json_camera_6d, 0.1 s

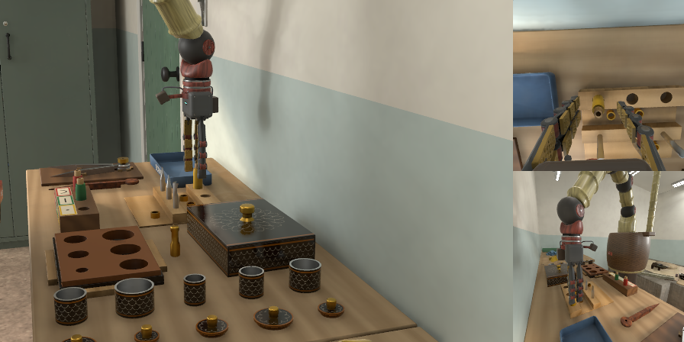R -138 -11 1556, -1 97 24, 33 23 -92, 63. Camera 449, 1 -97 -25
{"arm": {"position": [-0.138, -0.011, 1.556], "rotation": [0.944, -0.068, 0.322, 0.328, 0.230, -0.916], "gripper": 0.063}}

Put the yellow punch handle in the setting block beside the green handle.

{"arm": {"position": [-0.138, 0.001, 1.559], "rotation": [0.945, -0.074, 0.320, 0.328, 0.238, -0.914], "gripper": 0.023}}
